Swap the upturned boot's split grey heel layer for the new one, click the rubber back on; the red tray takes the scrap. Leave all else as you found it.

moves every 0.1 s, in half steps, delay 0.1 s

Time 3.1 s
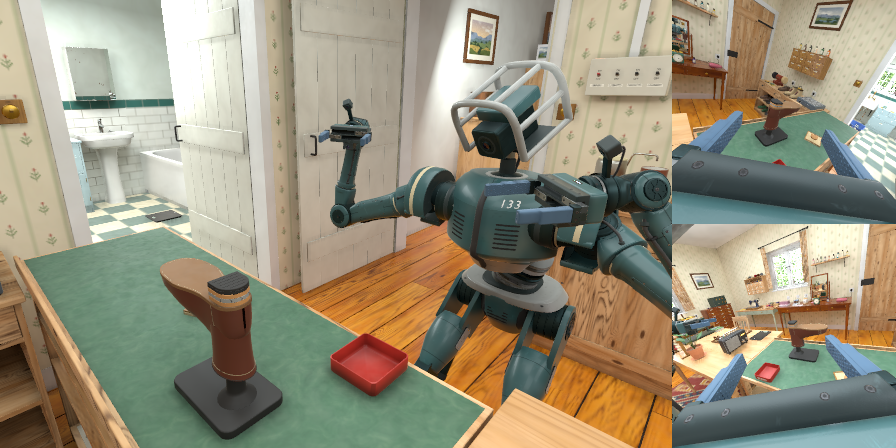C519 R504538529472507404404495527110e509608582 L564545398400507498497492600110e661602383

hold
R500496500 L500496500
R500488500e500488500 L500488500e500488500
R500476500e501476498 L500476500e502476501
R500464500e501466498 L500464500e502464501
R500456500e500456500 L500456500e500456500
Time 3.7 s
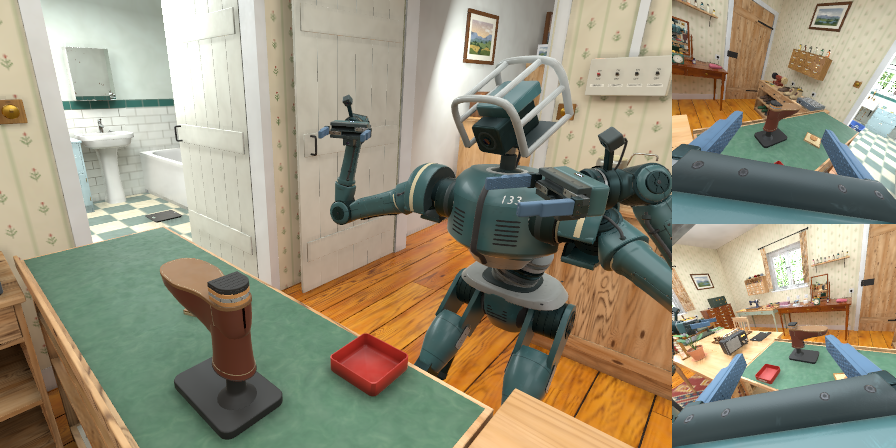C519 R504534529472507404404495527110e509605582 L564541398400507497497492600110e661599383

R500446500e500446504 L500448500e495448497
R500444500e499444506 L500444500e495448497
R500452500e499452502 L500450500e498452499
R500454500e500454500 L500454500e498454499
R500454500e500454500 L500456500e500456500
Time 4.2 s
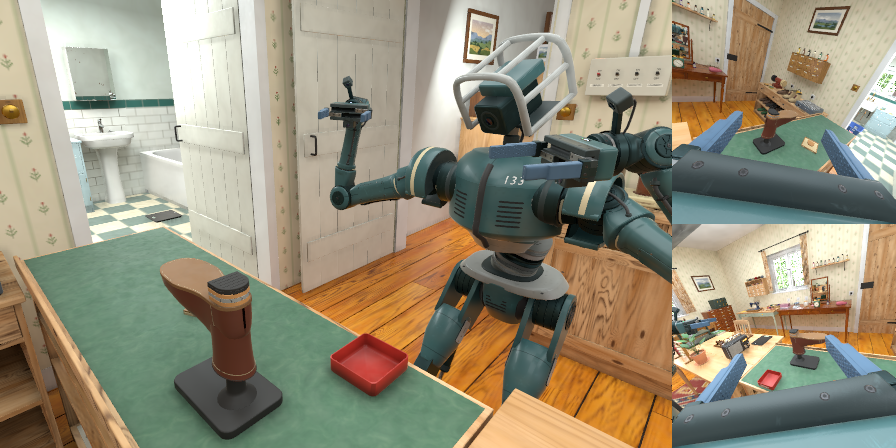C519 R504522529472507404404495527110e509592583 L564529398400507497497492600110e660586383

R502454501e500454500 L500454500e500456500
R500456500e500456500 L500456500e502456501
R500458500e500458500 L500458500e502456501
R500458500e500458500 L500458500e500458500
R500460500e499460497 L500458500e500458500
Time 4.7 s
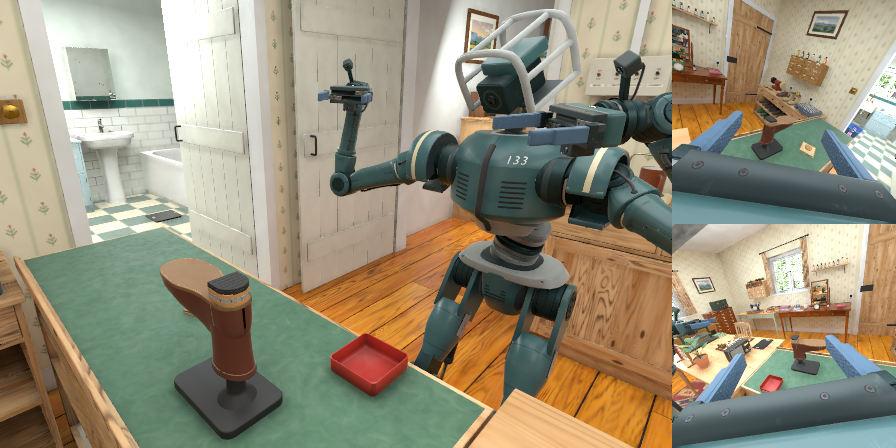C519 R504509529472507404404495527110e509580583 L564516398400507497497492600110e660574383

R500458500e500458500 L500458500e500458500
R500458500e500460500 L500460500e500458500
R500458500e500460500 L500460500e500460500
R500462500e501462498 L500460500e502460501
R500464500e500464496 L500464500e504462502
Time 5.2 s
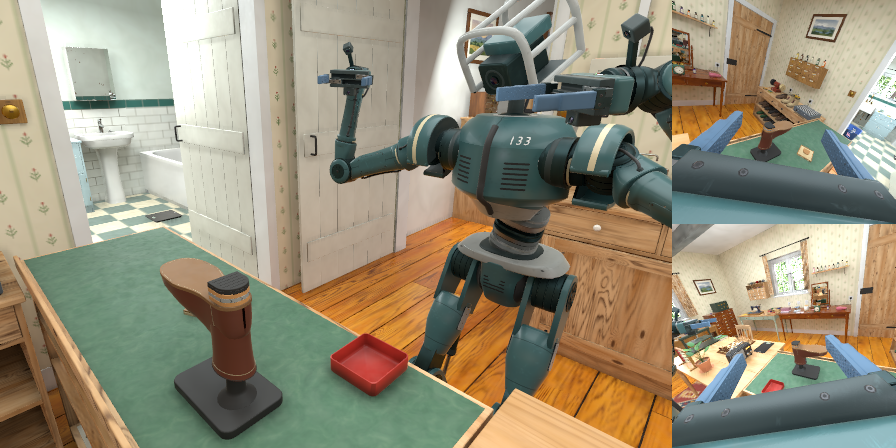C519 R504499529472507404404495527110e509569583 L564506398400507497497492600110e660563383

R500472500e500472491 L500472500e507468504
R500484500e501484494 L500484500e505482503
hold
hold
hold
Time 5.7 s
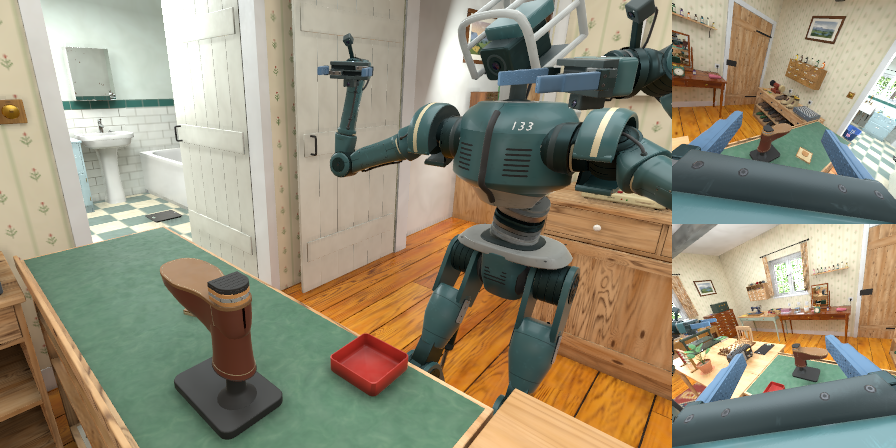C519 R504493529472507404404495527110e509563582 L564500398400507498497492600110e661557383

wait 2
B502499500
B508494501
B516486502
B525478503
B532472504
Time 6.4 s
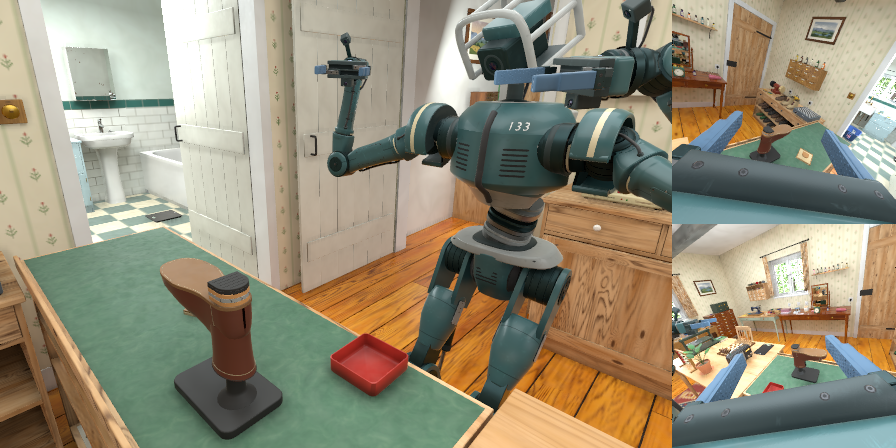C519 R500493529472507404404494527110e505563581 L562500398400506497497491600110e658557383

B537469505
B539467505
B539467505
B536470504
B531474504
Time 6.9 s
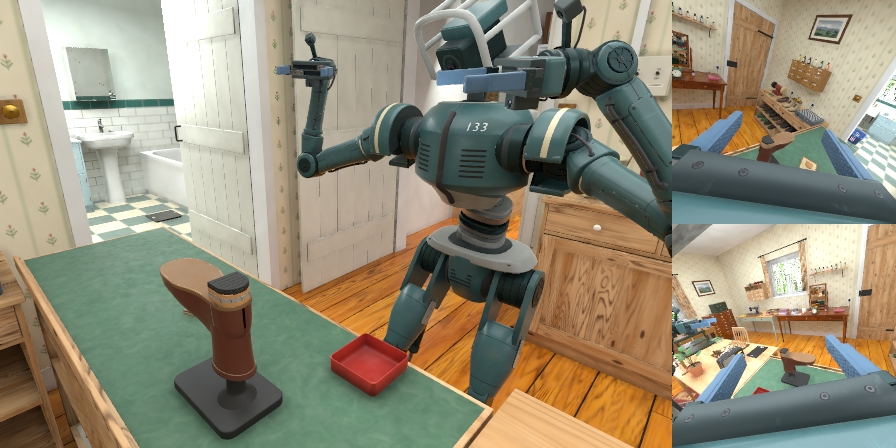C519 R474493526474507404403495526110e479563579 L537500396400507496495491600110e635557383

B523481503
B514488502
hold
hold
hold
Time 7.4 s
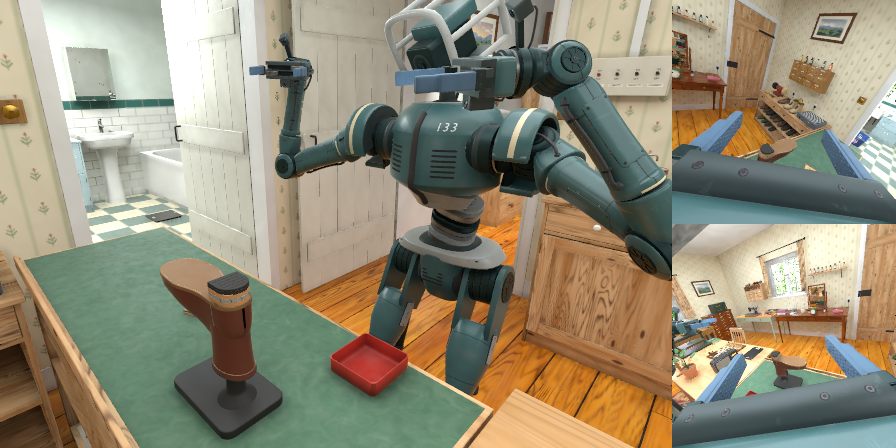C519 R460493524475507403403495524110e464563577 L524500395400507495494492599110e622557383

hold
hold
R495512488504502497500 L489508499502498496500
R493528476507504495497 L476520498503494490496
R483552456514506492500 L455536496506488481500
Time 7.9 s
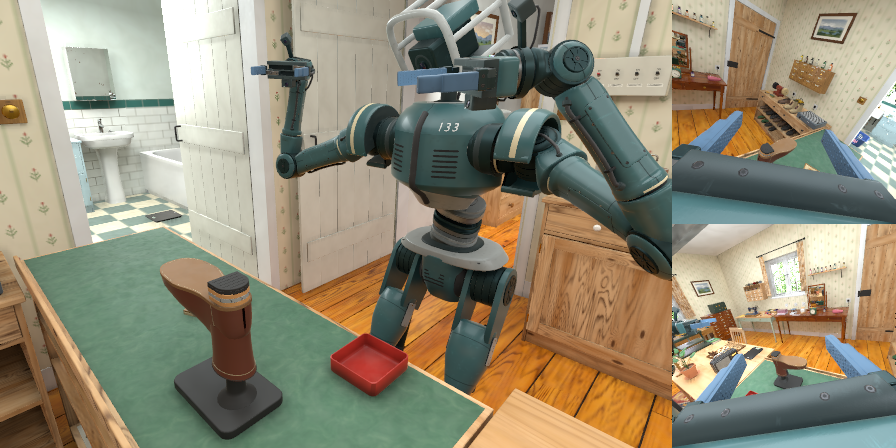C519 R460493524475507403403495525110e464563577 L525500395400507495494491599110e622556382

R475570441517508489494 L438548496510484474500
R474580431520510488500 L430554494512482470500
R475584429521510486492 L430556494512482470495
R475584429523510487500 L429556496512482470500
R475584429523510487497 L429558496512482470497
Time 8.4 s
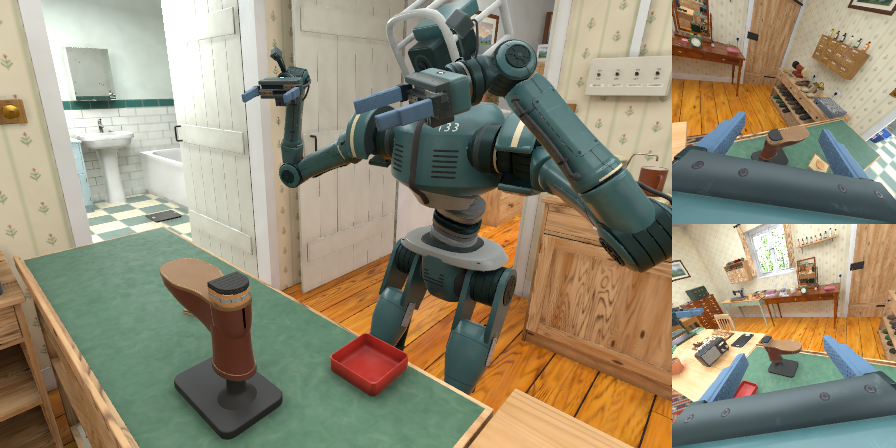C519 R455511508469526408405500532102e467570576 L509513394407531483478486596101e605551379

R473582428521512486500 L429556496512482470500
R473578428522512485500 L432556495512482470497
R474572427524512486500 L433554498512482470500
R475566429523510487495 L437554498512484470500
R481550444517508489500 L451542498508486477500
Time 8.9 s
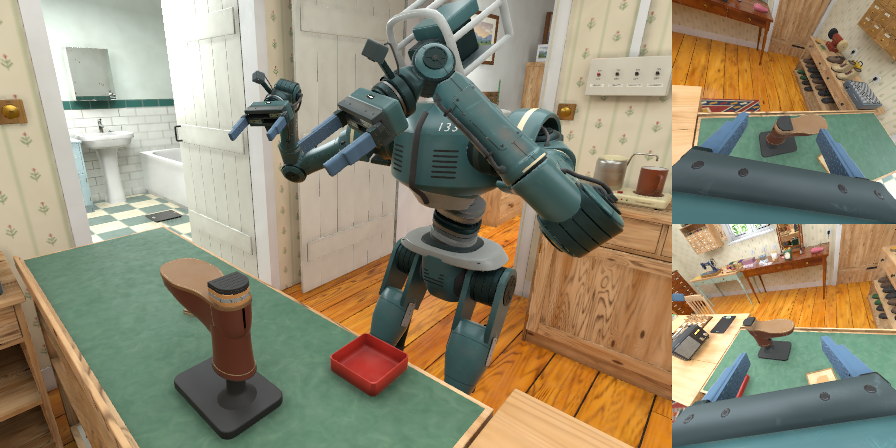C519 R448532489465548420409504542099e467563581 L490528392423558474458485589095e583546381

R484534459512508491500 L466528500506490485500
R486526472508508493500e485448494 L473522499504492489500
R485522473508508493500 L474520497504494489497
R484524466510506494497 L470524500505494487500
R478534449516508491500 L457534499508490481496
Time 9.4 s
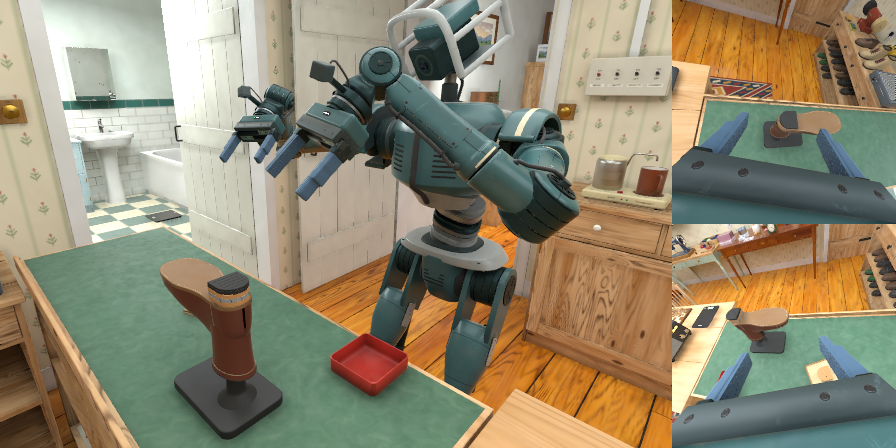C519 R444542477464560429413505548094e462547581 L480537392436571471447487584093e571543386

R474548431521510486497 L442546498510484474495
R470550417525512484500 L433554498512482470500
R469550415527514483496 L432556499512482470497
R472544414527514483500 L438556500511482472500
R472540414527514483497 L445556500509484475500
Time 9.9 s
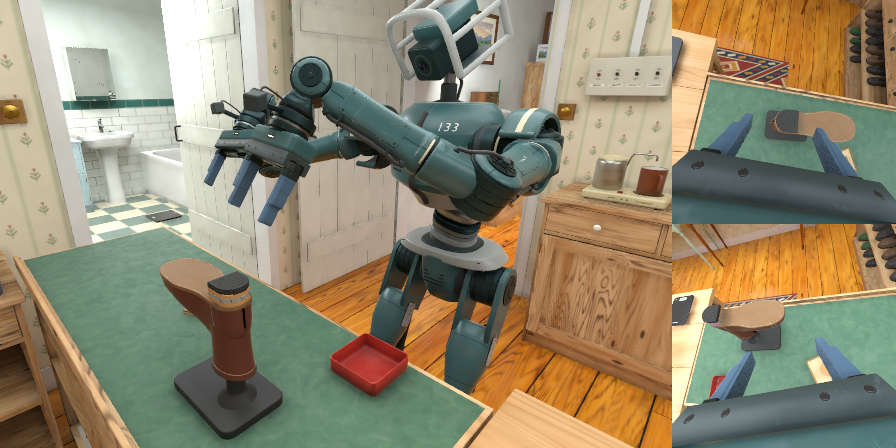C519 R438552461467575443417505556084e451556549 L467547392455585471436492576084e554537397

R469536415527514485500 L459560500506490481500
R470534417527514485500 L473562499504494489500
R476526435520512488500 L488556498
R486516456514508492500 L494544499500498500500
R491506479 L499526502
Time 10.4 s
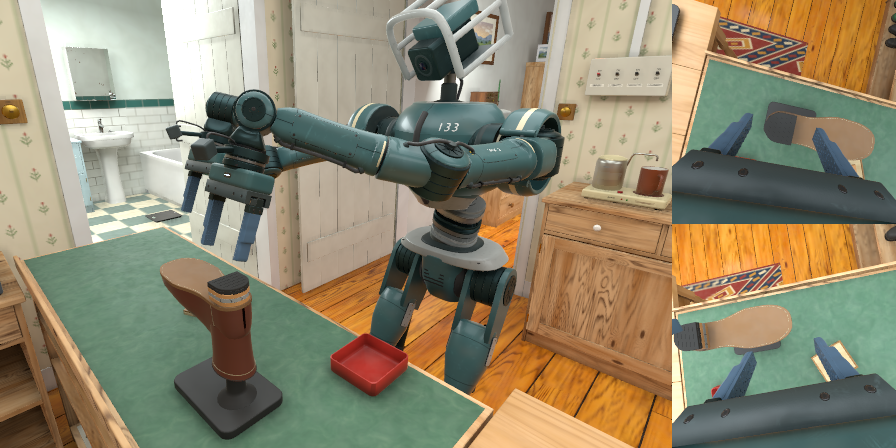C519 R431563437474592470426501567081e452551519 L456564392475593474428500569084e542535410

L499508502
R497500501
hold
hold
L500500500
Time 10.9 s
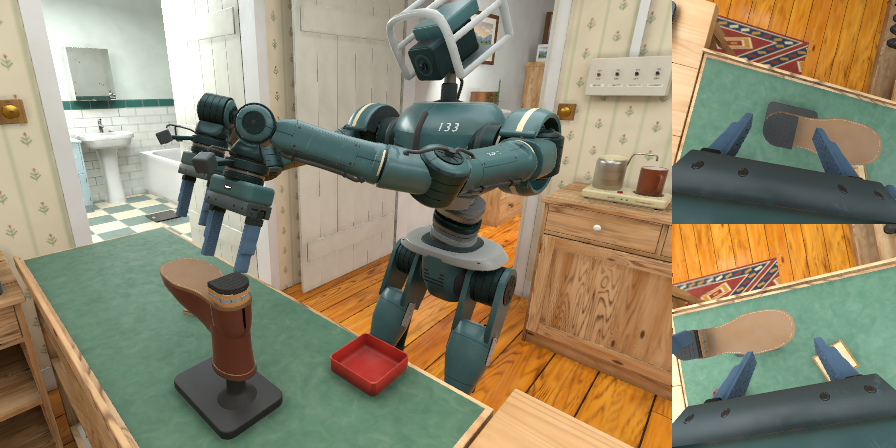C519 R430564435475593473427500568081e453550515 L456568392475593473427500569084e542537410

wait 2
L500510500500500500497
L502522501500500500492
L504540500501502498500
L504548500501502498490
L504544502
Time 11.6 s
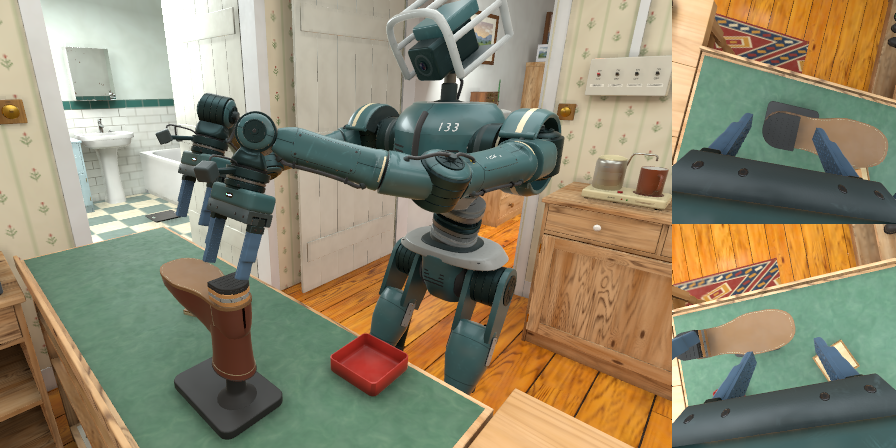C519 R430564435475593473427500568081e453550515 L456572392475593473428500569084e543540409

L502530501
L502516501
hold
hold
L500498500500502500460
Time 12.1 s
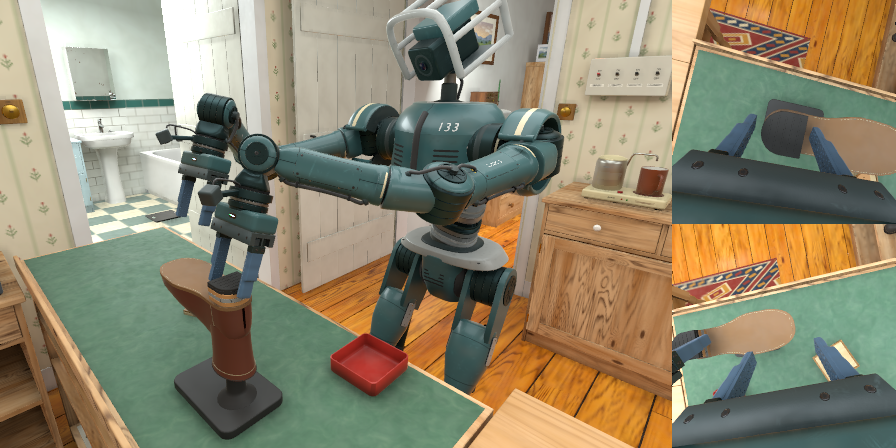C519 R430564435475593473427500568081e453550515 L457579392475593474428500569074e544544408

L500498500500502500460
L500498500500500500460
L500500500500500500460
L500500500500500500460
L500500500500500500490
